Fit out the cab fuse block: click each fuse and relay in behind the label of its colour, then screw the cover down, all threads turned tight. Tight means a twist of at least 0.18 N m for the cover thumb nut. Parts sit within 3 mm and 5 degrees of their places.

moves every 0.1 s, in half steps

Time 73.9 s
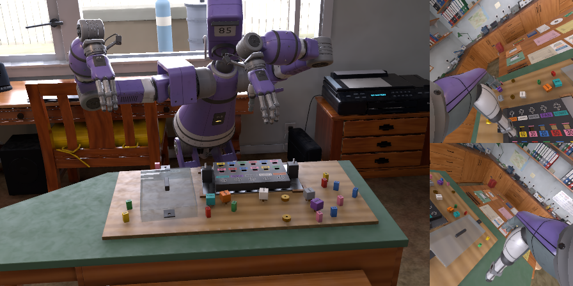C524 R417611581500600500538500407096t515488623i521606624m504606625r487607622e387623639 L531629593500600500462500593096t515512623i521394624m504394625r487393622e588594650

hold
B498501495
B495505481
B490511464
B486516448
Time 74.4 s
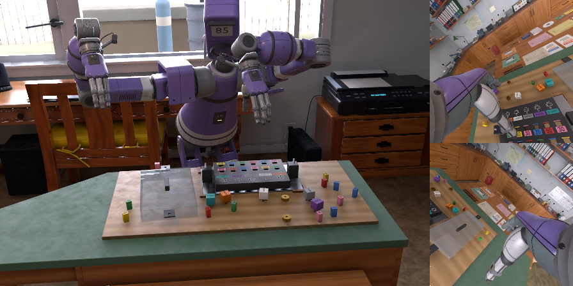C524 R409611591500600500531500405096t515488623i521606624m504606625r487607622e385623648 L524629594500600500469500595096t515512623i521394624m504394625r487393622e586594648

B483518439
B483519436
B483518439
B486515447
B490511462
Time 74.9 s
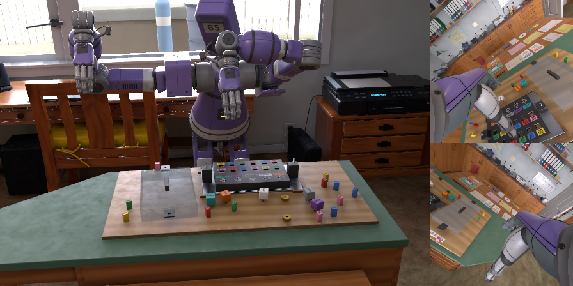C524 R392610625500600499509499400096t515488623i521606624m504606625r487607622e380624685 L504628602500600500491500600096t515512623i521394624m504394625r487393622e576594641

B494506478
hold
hold
hold
hold
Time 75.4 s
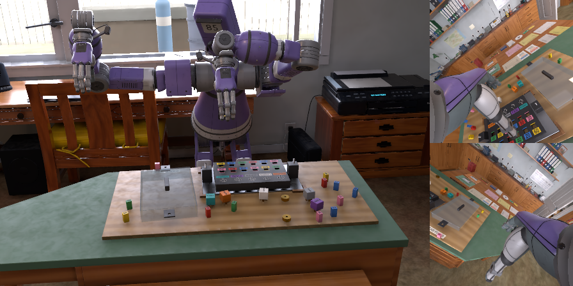C524 R390611627500600500507500400096t515488623i521606624m504606625r487607622e380623691 L502629603500600500493500600096t515512623i521394624m504394625r487393622e574594640

hold
hold
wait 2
Ri499500500m500493500r500499500
Ri497500500m500467494r500480501
Ri495500500m501445473r501448487
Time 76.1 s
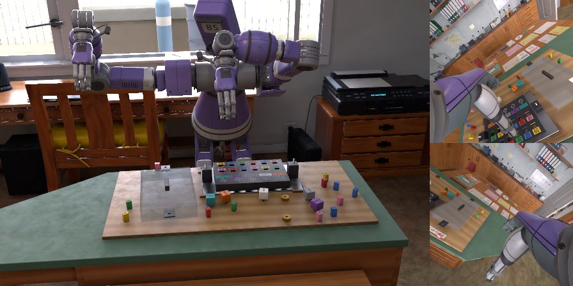C524 R390611628500600500507500400096t515488623i521606624m504602625r487605622e380623691 L502629603500600500493500600096t515512623i521394624m504394625r487393622e574594640

Ri495500500m502449457r502438457
Rm502472461r502458447
Rr502486461
Rm500497492r501498487
Rm500500495r500500495
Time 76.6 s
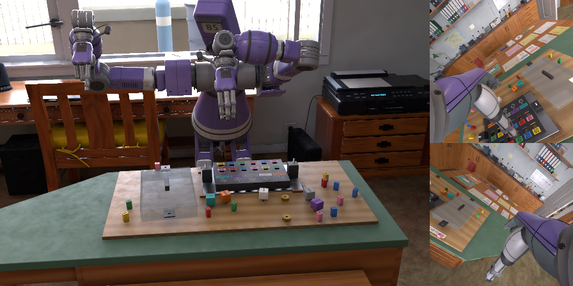C524 R390611628500600500507500400072t515488623i515605624m506543579r490540570e380623692 L502629603500600500493500600096t515512623i521394624m504394625r487393622e574594640

Rm500500496
Rr500501497
hold
R496500499
R487504497497502497500
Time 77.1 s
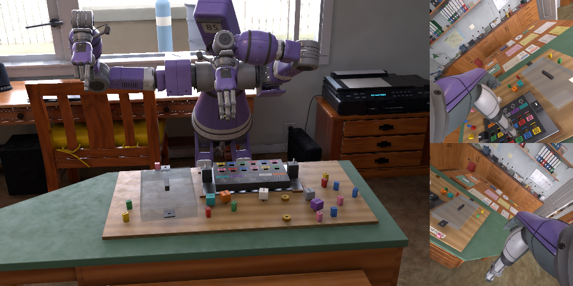C524 R390611628500600500507500400072t515488623i515605624m506543575r490540566e380623692 L502629603500600500493500600096t515512623i521394624m504394625r487393622e574594640

R476508495494504493500
R463512491493506487500
R450518486490508484500
R441526482488510482500e502542491 Le500500500
R436538477488512480500e504550481
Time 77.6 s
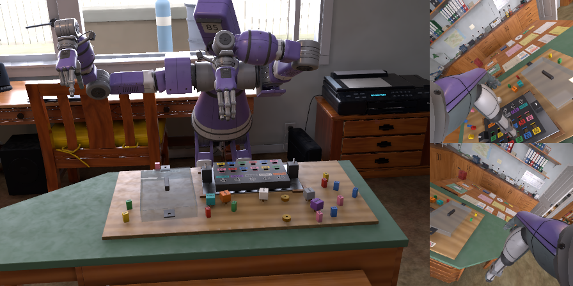C524 R378616624514598490499490400072t515488623i515605624m506543575r490540566e380631691 L502629603500600500493500600096t515512623i521394624m504394625r487393622e574594640

R434550469489510478500e507552476
R436564460489510478500e510554471
R444576446491508475500e516556462
R455590432493506475500e523556446
R472596418493502477500e529550435
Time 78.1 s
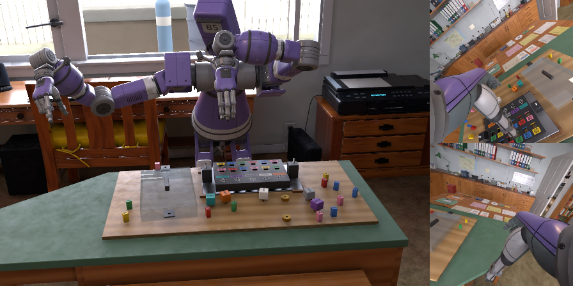C524 R364636609536591480489483402072t515488623i515605624m506543575r490540566e384645681 L502629603500600500493500600096t515512623i521394624m504394625r487393622e574594640

R496596403496498480500e536540427
R522592391499492486500e542528418
R548586379500488490500e548518410
R571572373501484494500e556504406
R592552372502480502500e560486408
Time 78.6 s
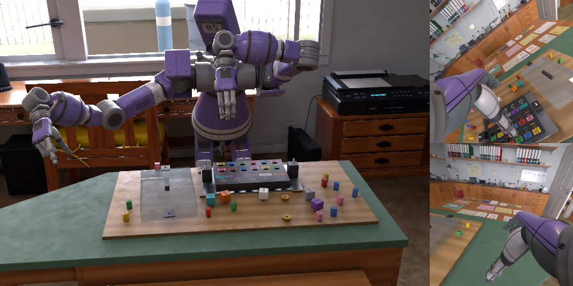C524 R373656581548586484496484401072t515488623i515605624m506543575r490540566e396651658 L502629603500600500493500600096t515512623i521394624m504394625r487393622e574594640

R609534377502476508500e563472411
R615514388501476514500e565460419
R621500397502474518500e570448426
R616488412501474524500
R611480427500474529500
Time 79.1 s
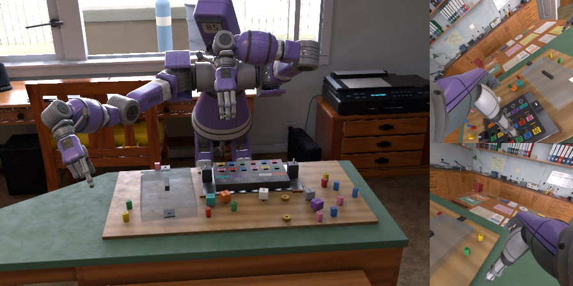C524 R407659550535593499525489404072t515488623i515605624m506543575r490540566e414638637 L502629603500600500493500600096t515512623i521394624m504394625r487393622e574594640

R602472440498476531500
R583470456496478531500
R570466465496480531500
R556468474498484527500
R543470483497488523500
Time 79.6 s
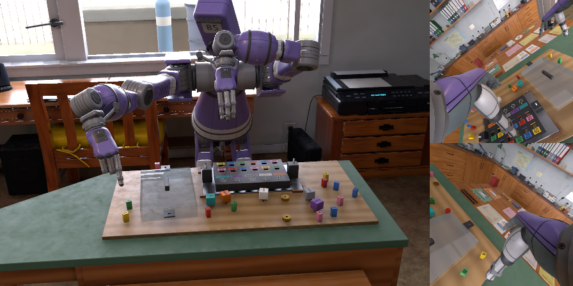C524 R426651540509600501544497410072t515488623i515605624m506543575r490540566e429621628 L502629603500600500493500600096t515512623i521394624m504394625r487393622e574594640

R530476488498490519500
R519484492499494513500
R510490498499498506500
hold
hold
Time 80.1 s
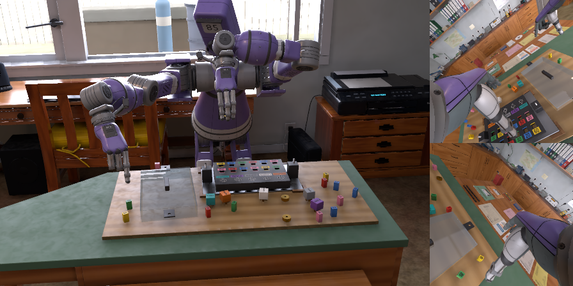C524 R429648539500600500548500412072t515488623i515605624m506543575r490540566e434618627 L502629603500600500493500600096t515512623i521394624m504394625r487393622e574594640

R498498500500500500500
R500498500
hold
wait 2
Li499500500m500510500r500504501
Li497500500m500534493r500524499
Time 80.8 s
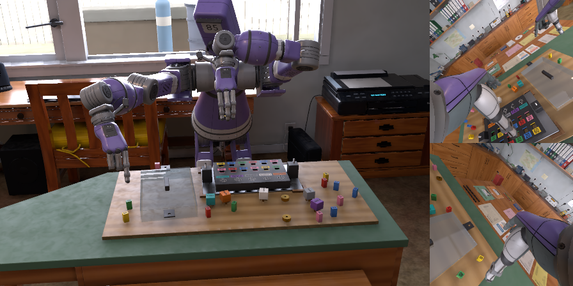C524 R429648539500600500548500412072t515488623i515605624m506543575r490540566e434616627 L502629603500600500493500600096t515512623i521394624m504396625r488394622e574594640

Li495500500m501555471r501558481
Li495500500m502549457r502559455
Lm502526462r503537450
hold
Lm500502493
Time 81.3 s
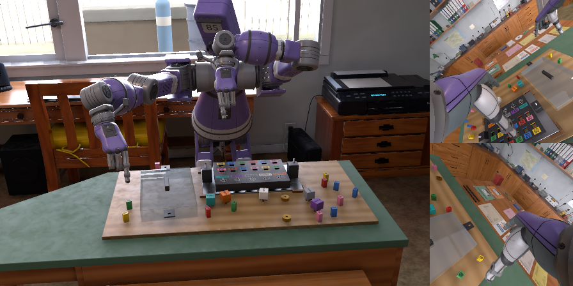C524 R429648539500600500548500412072t515488623i515605624m506543575r490540566e434616627 L502629603500600500493500600072t515512623i515395624m506456580r490460572e574594640

Lm500501495r500500494
Lm500500496
hold
hold
hold
R500496500t500503501i500491502e504484501
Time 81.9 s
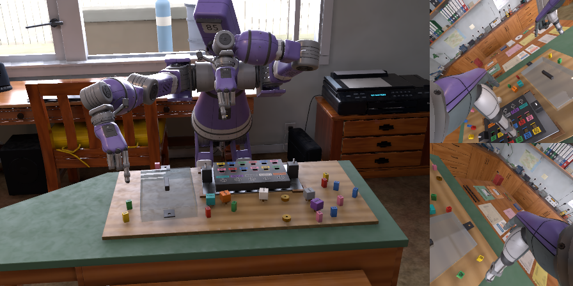C524 R429648539500600500548500412072t515488623i515605624m506543575r490540566e434616627 L502629603500600500493500600072t515512623i515395624m506456575r490460566e574594640

R500494500t500509502i500486502e505480503
R500504500t500511501i500484501e496516499
R500520500t500511500i500488500e492548493
R498530500t500510500i500489500
R500528500t500511500i500488500
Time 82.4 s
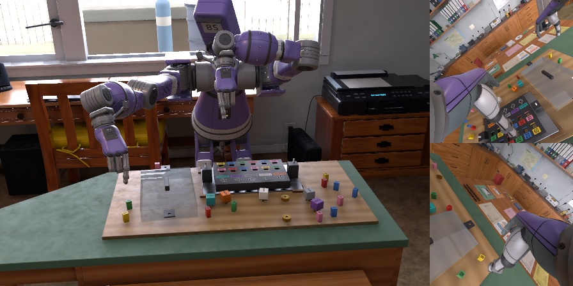C524 R429651539500600500548500412047t515502624i515585626m506543575r490540566e433622627 L502629603500600500493500600072t515512623i515395624m506456575r490460566e574594640

R500528500t500512500i500488500
R500528500t500511500i500488500
R500528500t500510500i500489500
R500528500t500509500i500494500
R500528500t500509500i500496500
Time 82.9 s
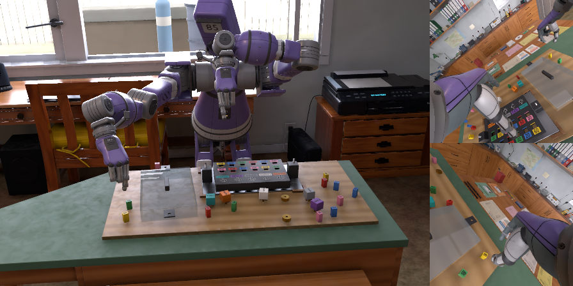C524 R429658539500600500548500412024t515517625i515569626m506543575r490540566e432630627 L502629603500600500493500600072t515512623i515395624m506456575r490460566e574594640

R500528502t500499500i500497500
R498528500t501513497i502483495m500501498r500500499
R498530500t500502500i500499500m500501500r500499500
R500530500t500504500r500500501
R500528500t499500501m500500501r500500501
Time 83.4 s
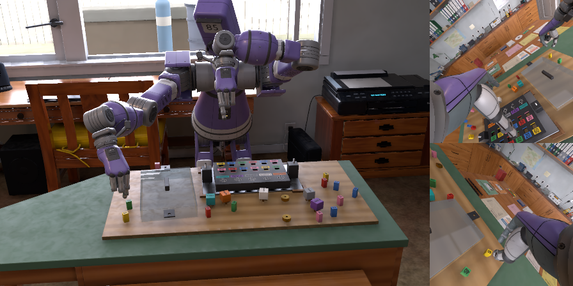C524 R429667539500600500548500412013t515526624i516563625m506544574r490540566e432637627 L502629603500600500493500600072t515512623i515395624m506456575r490460566e574594640

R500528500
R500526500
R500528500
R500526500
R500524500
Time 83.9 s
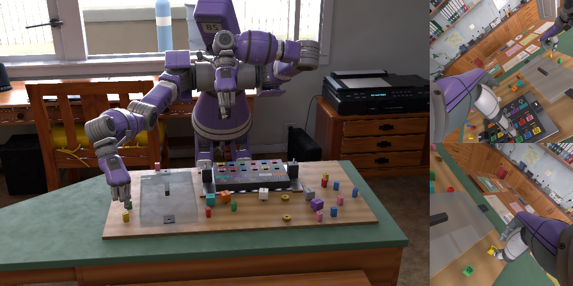C524 R429674539500600500548500412012t515527624i516565626m506544574r490540566e431642628 L502629603500600500493500600072t515512623i515395624m506456575r490460566e574594640

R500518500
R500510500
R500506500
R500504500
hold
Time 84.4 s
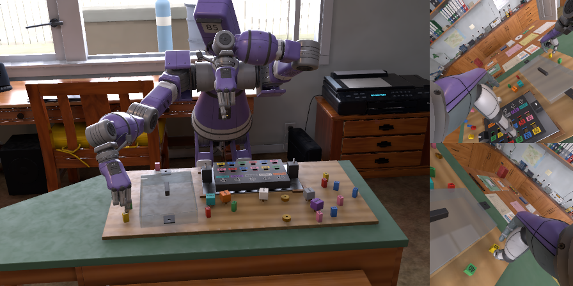C524 R429677539500600500548500412012t515527624i516565626m506544575r490540566e432643628 L502629603500600500493500600072t515512623i515395624m506456575r490460566e574594640

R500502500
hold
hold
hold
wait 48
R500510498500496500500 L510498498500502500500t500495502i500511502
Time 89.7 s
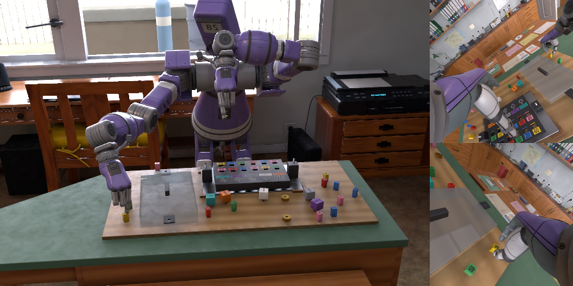C524 R429677539500600500548500412012t515527624i516565626m506544575r490540566e432644628 L502629603500600500493500600072t515512623i515395624m506456575r490460566e574594640

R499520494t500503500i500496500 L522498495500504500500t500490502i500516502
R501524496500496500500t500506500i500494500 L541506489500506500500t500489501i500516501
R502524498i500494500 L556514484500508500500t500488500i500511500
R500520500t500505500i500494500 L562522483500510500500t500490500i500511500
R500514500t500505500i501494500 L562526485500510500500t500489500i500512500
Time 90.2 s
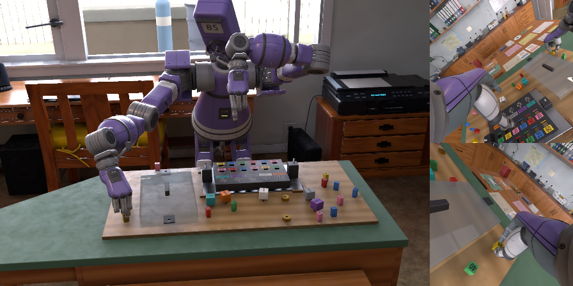C524 R429683538500600500550500414004t515533624i516559626m506544574r490540566e432642628 L513631600500600500500500600045t515496625i515416626m506456575r490460566e586599642

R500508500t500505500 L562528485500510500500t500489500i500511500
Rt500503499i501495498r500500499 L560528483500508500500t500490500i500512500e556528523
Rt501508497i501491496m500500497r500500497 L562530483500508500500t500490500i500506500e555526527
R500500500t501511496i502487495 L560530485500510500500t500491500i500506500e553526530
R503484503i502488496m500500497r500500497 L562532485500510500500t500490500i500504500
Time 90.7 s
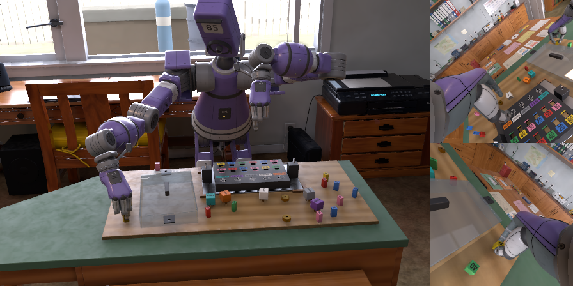C524 R429684538500600500550500414001t515534624i516557626m506544572r490540564e432643628 L530639595500600500509500600023t515481625i515430626m506456575r490460566e601607649

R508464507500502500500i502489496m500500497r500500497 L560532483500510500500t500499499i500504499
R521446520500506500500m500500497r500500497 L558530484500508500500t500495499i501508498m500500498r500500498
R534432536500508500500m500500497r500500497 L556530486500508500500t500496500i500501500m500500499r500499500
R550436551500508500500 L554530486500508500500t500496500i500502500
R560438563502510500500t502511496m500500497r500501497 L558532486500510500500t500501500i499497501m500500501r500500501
